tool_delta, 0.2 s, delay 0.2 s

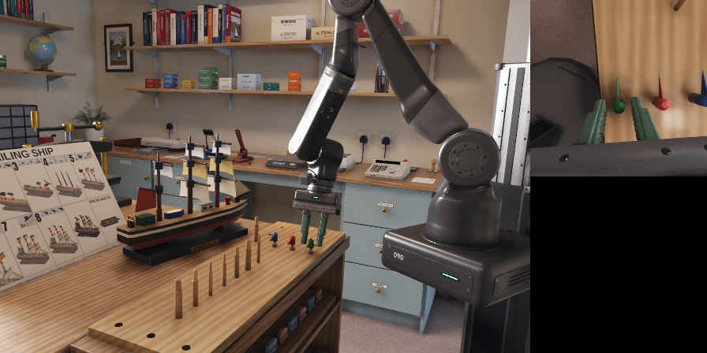R 125 352 1054, -14 95 -28, -89 0 45, 30. Base. Camera 403, 0 18 98, 100 -3 0

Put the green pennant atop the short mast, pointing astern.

R501500500500500500478 B500500500
